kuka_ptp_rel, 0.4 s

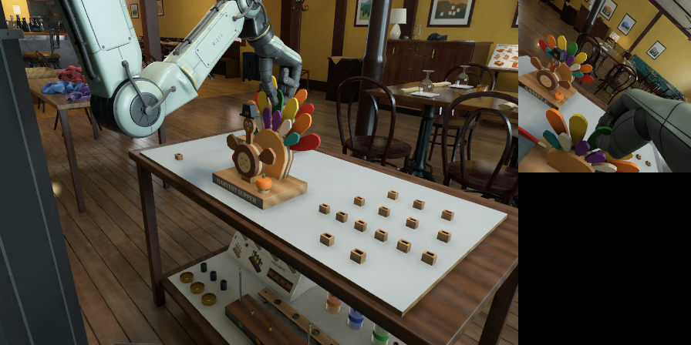R joints -52 7 121 -7 -89 9, 401 399 251, 4 3 -100, 76 65 5, 1, tips 19 45 148, 31 64 150, 8 65 149, -13 52 68. Torso joints 698. Base. Camera 370 -538 420, -2 93 -38, 100 2 1

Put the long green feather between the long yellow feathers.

PTP_REL {A1 -0.31, A2 -1.34, A3 1.74, A4 -0.20, A5 -0.40, A6 0.19}
GRIP(0.0)
